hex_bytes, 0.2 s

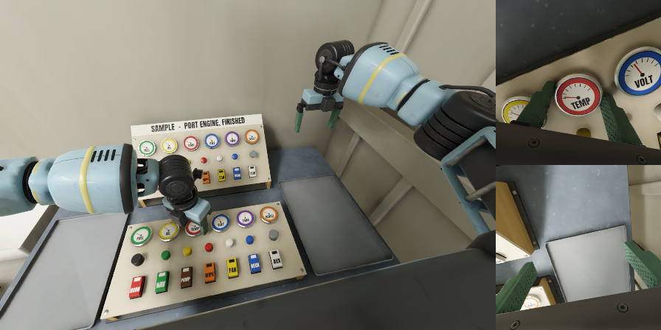R 223 337 541, 0 100 1, 98 0 18, 110. L -153 498 267, 0 100 -1, 91 0 -42, 58. Base. Head -11 44. Camera 1429, 0 69 72, 100 0 0

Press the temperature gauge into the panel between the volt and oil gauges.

800800800800800800003800800800800800800592800800800800800
